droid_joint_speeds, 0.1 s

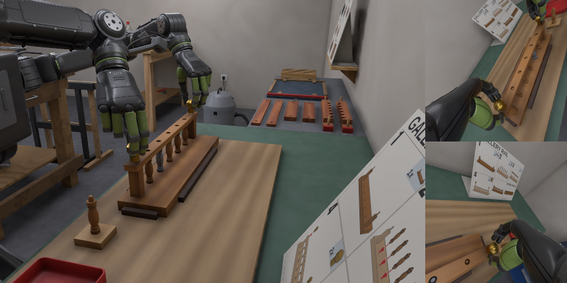R joints 129 21 -118 90 -88 95 -66, 530 -163 1007, 1 0 -100, 55 -83 0, 31, tips 15 24 124, 24 70 125, 7 70 126, -10 40 62, -21 39 57. L joints 104 44 -84 84 98 -69 0, 567 179 1004, 0 1 -100, -75 66 0, 31, tips 15 -24 124, 24 -70 125, 6 -69 125, -10 -41 61, -22 -40 56. Torso joints 298. Base. Camera 763 -737 1243, -14 92 -36, 99 15 0

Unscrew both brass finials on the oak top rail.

[-0.23, -0.47, -0.11, -0.94, 0.61, 0.72, 1.10, 0.77, -0.001, 0.021, 0.000, 0.000, -0.025, 0.000, 0.000, -0.030, -0.005, 0.000, 0.001, 0.012, 0.000, 0.000, 0.000, -0.38, -0.40, 0.62, -0.97, 0.65, -0.83, -2.17, 0.77, -0.002, -0.026, 0.000, 0.000, 0.025, 0.000, 0.000, 0.025, 0.000, -0.001, 0.008, 0.011, -0.001, 0.002, 0.017, 0.002, 0.000, 0.000, 0.00]
